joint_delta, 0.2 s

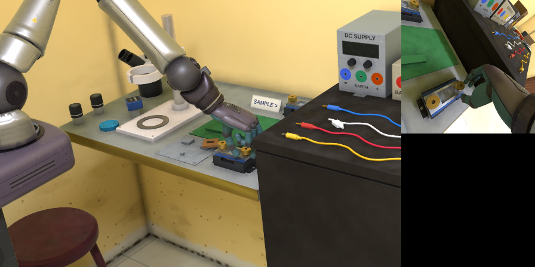R joints -6 54 -42 112 128 10 -82, 478 -269 50, 0 0 -100, 53 -85 0, 25, tips 15 27 124, 23 67 126, 6 66 125, -10 40 66, -22 39 59. Torso joints 668. Camera -593 -1151 742, 66 63 -41, 64 -76 -13

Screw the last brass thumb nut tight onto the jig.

R532484562457476436510499t500500500i500499499m500500500r500500499l500500500
